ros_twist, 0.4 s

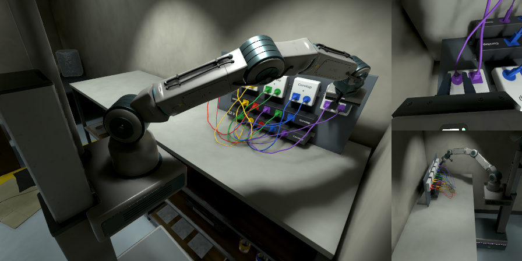R 769 -375 231, 63 3 -77, -5 100 0, 26. Base. Camera -162 -503 551, 60 62 -51, 72 -69 2

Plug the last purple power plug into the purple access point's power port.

twist: {linear: {x: -0.015, y: 0.002, z: 0.023}, angular: {x: -0.01, y: -0.01, z: 0.00}}
gripper: {position: 0.027}
cmd_vel: {linear: {x: -0.001, y: 0.000}, angular: {z: -0.002}}
